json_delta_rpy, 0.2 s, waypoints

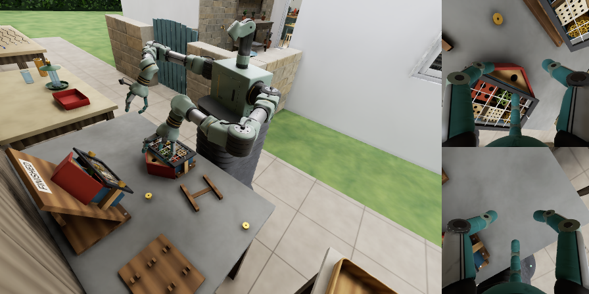R 496 -308 174, 46 -10 -88, -73 -61 -32, 70, tips 0 -43 147, 37 22 147, -37 22 147. L 533 59 147, 44 -13 -89, 87 -17 46, 85, tips 0 58 147, 42 -24 147, -39 -23 147. Base. Camera 797 693 738, -56 -54 -63, -76 64 11

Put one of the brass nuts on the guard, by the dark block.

{"right": {"position": {"x": 0.2, "y": -0.6, "z": -0.2}, "rotation": {"roll": -0.4, "pitch": 0.3, "yaw": 0.0}, "thumb": {"thumb_x": 0.0, "thumb_y": -0.2, "thumb_z": 0.0}, "index": {"index_x": 0.6, "index_y": 0.3, "index_z": -0.1}, "middle": {"middle_x": -0.1, "middle_y": 0.2, "middle_z": 0.0}}, "left": {"position": {"x": 18.1, "y": 32.7, "z": -9.5}, "rotation": {"roll": -4.7, "pitch": 3.4, "yaw": 16.9}, "grip": 0.52, "thumb": {"thumb_x": 0.0, "thumb_y": -10.0, "thumb_z": 0.0}, "index": {"index_x": -4.0, "index_y": 2.0, "index_z": 0.0}, "middle": {"middle_x": 4.0, "middle_y": 2.0, "middle_z": 0.0}}, "base": {"forward": 0.1, "left": 0.0, "turn_left": 0.0}}
